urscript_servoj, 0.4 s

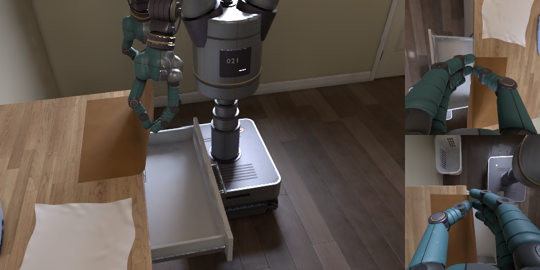R joints 56 10 33 138 -44 57 -75, 262 -423 1108, -38 -7 -92, 0 100 -8, 0, tips 0 -16 233, 37 4 234, 0 11 236, -37 20 234. L joints -61 68 -31 76 19 34 123, 697 -421 1105, 30 -22 -93, -1 -97 23, 0, tips 0 16 232, 37 -4 234, 0 -10 236, -37 -35 234. Torso joints 228. Camera 1678 -430 1831, -76 13 -63, 19 98 -2
servoj([0.9689, 0.1747, 0.5816, 2.3999, -0.7619, 1.0017, -1.3152]) # right
rq_move(255) # right
set_thumb([0.000, -0.016, 0.233]) # right
set_index([0.037, 0.004, 0.234]) # right
set_middle([0.000, 0.011, 0.236]) # right
set_ring([-0.037, 0.020, 0.234]) # right
servoj([-1.0645, 1.1784, -0.5351, 1.3250, 0.3372, 0.6011, 2.1472]) # left
rq_move(255) # left
set_thumb([0.000, 0.016, 0.232]) # left
set_index([0.037, -0.004, 0.234]) # left
set_middle([0.000, -0.010, 0.236]) # left
set_ring([-0.037, -0.035, 0.234]) # left
set_torso([0.228])

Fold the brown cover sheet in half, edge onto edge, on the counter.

servoj([1.0272, 0.1577, 0.5583, 2.3404, -0.6971, 1.0232, -1.4747]) # right
set_thumb([0.000, -0.011, 0.231]) # right
set_middle([0.000, 0.005, 0.234]) # right
set_ring([-0.037, 0.021, 0.234]) # right
servoj([-1.0934, 1.2395, -0.5727, 1.1988, 0.3181, 0.7153, 2.2090]) # left
set_thumb([0.000, 0.012, 0.231]) # left
set_index([0.037, -0.005, 0.234]) # left
set_middle([0.000, -0.005, 0.233]) # left
